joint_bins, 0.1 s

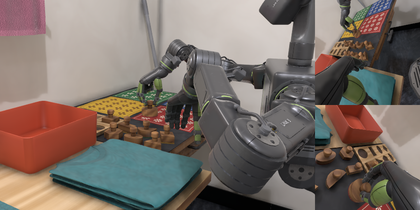R joints 79 54 -61 114 68 -82 40, 495 -197 866, 0 2 -100, 96 27 0, 17, tips 15 29 124, 23 61 125, 6 62 125, -10 42 56, -22 41 52. L joints 90 70 -63 141 -77 71 -166, 298 150 891, 0 0 -100, -50 87 0, 96, tips 15 12 123, 21 -106 124, 4 -106 125, -13 -107 122, -28 -104 102. Torso joints 229. Base. Camera 193 991 1201, 21 -94 -27, -97 -23 2

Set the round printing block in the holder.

131 120 127 118 126 127 125 7 128 129 128 128 128 128 128 128 128 128 128 128 128 128 128 128 128 128 128 128 128 128 255 128 128 128 128 128 128 128 128 128 128 128 128 128 128 128 128 128 128 128
